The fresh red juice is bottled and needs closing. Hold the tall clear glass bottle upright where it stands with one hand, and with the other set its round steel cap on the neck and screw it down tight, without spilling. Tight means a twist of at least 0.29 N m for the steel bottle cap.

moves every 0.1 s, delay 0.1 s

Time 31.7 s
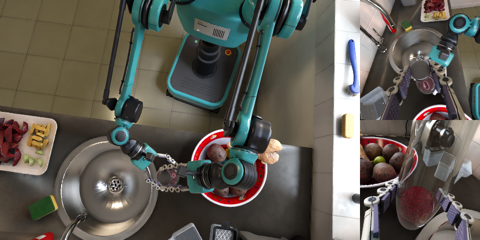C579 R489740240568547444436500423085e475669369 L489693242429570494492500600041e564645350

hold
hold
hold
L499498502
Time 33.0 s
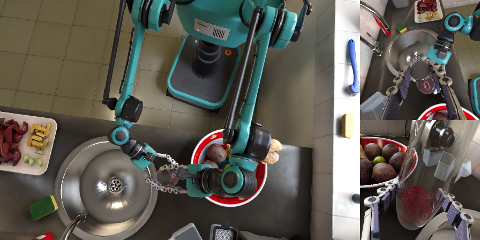C579 R489740241568547444436500423085e475669369 L488693242429571501502500600040e563653345

hold
hold
hold
R501498501500498500531 L501498502500501500532
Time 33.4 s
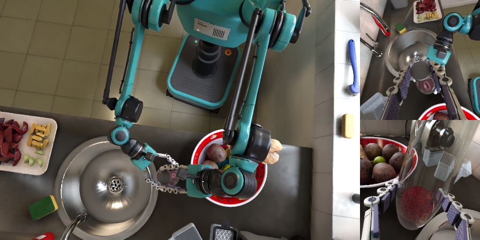C579 R489740241568547444436500423085e475669369 L488693242429571502502500600040e563653345

hold
hold
hold
hold
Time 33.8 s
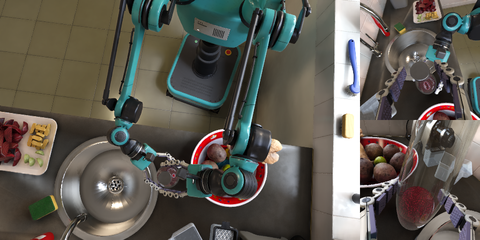C579 R489740241569547445437500422104e475670369 L488693242429571502503500600073e563653344

hold
R495497505 L504494502500501500540
R488494511 L513485501500501500540
R478490519 L523475501500500500540
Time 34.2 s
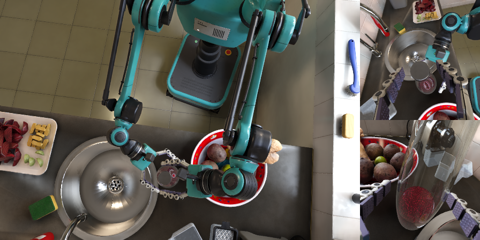C579 R489740240569547445438500422116e475670369 L488693242429571502503500600072e563654344

R470487527 L532466501500500500540
R464485532 L534465501500500500524
R462485534 L529470501
R465486530500500500500 L520479501
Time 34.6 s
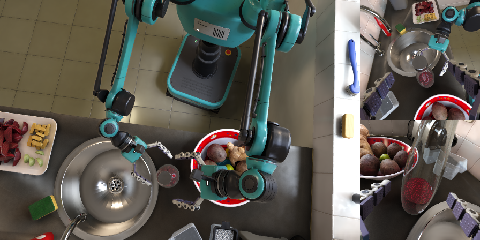C579 R481737247569547445437500422116e471663373 L497685242429571503504500600112e567653343

R472489524 L510489502
R482492516 L504495502
R491495509
hold
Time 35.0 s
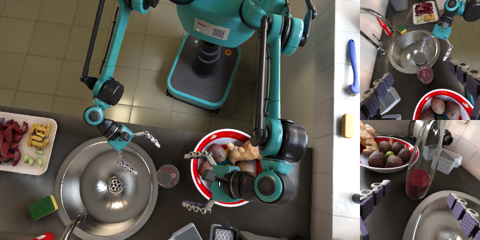C579 R468733257568547444437500422116e466658378 L503678241430571503504500600115e569655342

hold
hold
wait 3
R500498501 L501500504
hold
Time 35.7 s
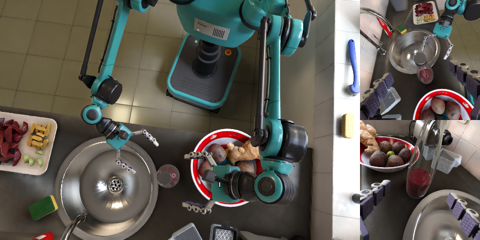C579 R467733258569547445437500422116e466657378 L503678241429571503504500600115e569656342

R500498502
hold
hold
hold
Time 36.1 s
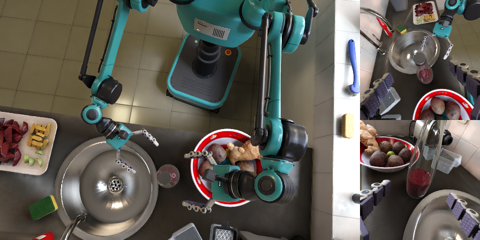C579 R467733258569547445437500422116e466657378 L503678241429571503504500600115e569654343

hold
R500498501
hold
hold
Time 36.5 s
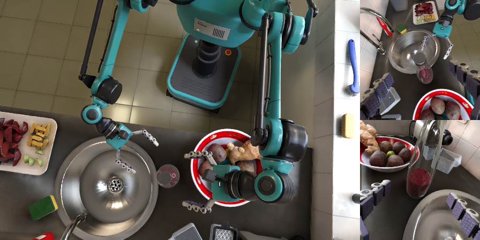C579 R467733258569547445437500422116e466657378 L503678241429571503504500600116e569654343

hold
hold
hold
hold
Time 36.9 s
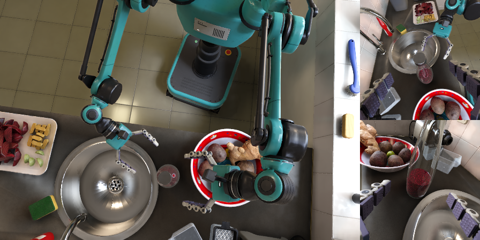C579 R467733258569547445437500422116e466657378 L503678241429571503504500600115e569654343

done
